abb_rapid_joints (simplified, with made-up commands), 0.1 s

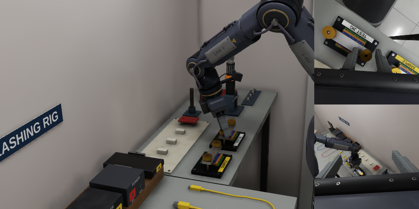R joints 40 -28 33 77 49 83 130, 326 -115 583, 59 70 -41, 77 -64 1, 110. L joints 12 32 17 102 -20 67 46, 403 189 57, -28 -14 -95, -46 89 0, 38. Torso joints 424. Camera 69 1428 619, 38 -86 -35, -92 -39 -5
T_ROB_R: MoveAbsJ [40.4,-28.0,32.6,77.3,49.4,83.2,130.0], v10, fine, tool0;
T_ROB_R: g_MoveTo 110.0;
T_ROB_L: MoveAbsJ [11.8,31.6,17.4,101.6,-20.5,66.9,46.2], v10, fine, tool0;
T_ROB_L: g_MoveTo 37.9;
Set_torso [423.8];

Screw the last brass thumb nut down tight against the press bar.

T_ROB_R: MoveAbsJ [40.4,-28.1,32.5,77.4,49.4,83.2,129.9], v10, fine, tool0;
T_ROB_L: MoveAbsJ [11.1,27.1,14.6,106.8,-18.2,57.5,67.2], v300, fine, tool0;
